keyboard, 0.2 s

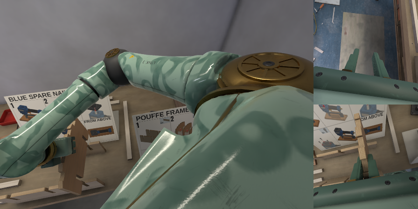R -301 468 196, -8 88 47, 99 0 17, 12. L -523 552 -237, -58 82 0, 0 0 100, 33. Base. Head -54 52. Camera 723, -1 79 61, 100 2 0

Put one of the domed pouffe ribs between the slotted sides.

R> f1 x12
